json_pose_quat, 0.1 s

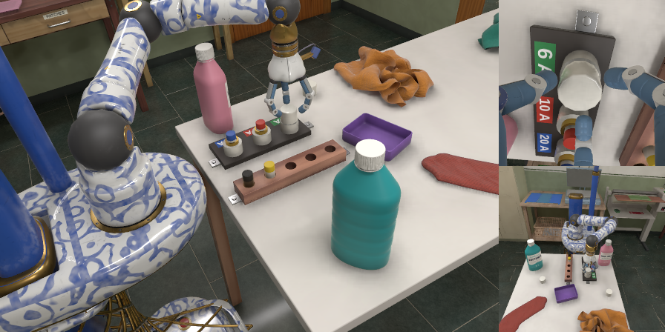R 509 87 87, 0 0 -100, -39 -92 0, 51, tips 0 -34 147, 30 14 146, -28 18 146. Base. Camera 60 -683 669, 29 70 -65, 88 -47 -11
{"arm": {"position": [0.509, 0.087, 0.087], "rotation": [0.001, -0.980, 0.201, -0.002], "gripper": 0.051, "thumb": [0.000, -0.034, 0.147], "index": [0.030, 0.014, 0.146], "middle": [-0.028, 0.018, 0.146]}, "base": [0.000, 0.000, 0.000]}

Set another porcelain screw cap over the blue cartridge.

{"arm": {"position": [0.511, 0.070, 0.110], "rotation": [0.005, -0.994, 0.105, -0.028], "gripper": 0.053, "thumb": [0.000, -0.035, 0.147], "index": [0.031, 0.017, 0.146], "middle": [-0.030, 0.018, 0.146]}}
